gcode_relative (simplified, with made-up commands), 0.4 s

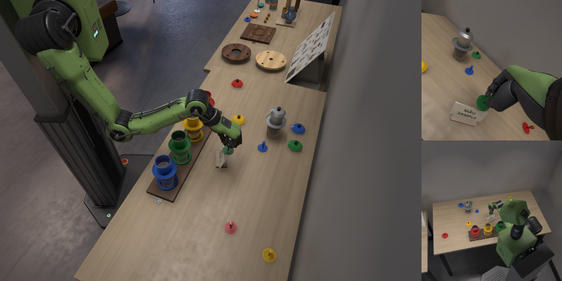R 559 -192 128, 0 0 -100, 99 -12 0, 4, tips 15 36 124, 24 54 125, 6 56 125, -10 43 57. Base. Camera 519 -819 900, -3 64 -77, 100 4 0

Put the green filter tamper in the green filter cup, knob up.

G91 G1 X-0.6 Y0.0 Z-0.4 A0.0 B0.0 C0.0 S0.0
M100 (base) -56.1 1.1 -2.3
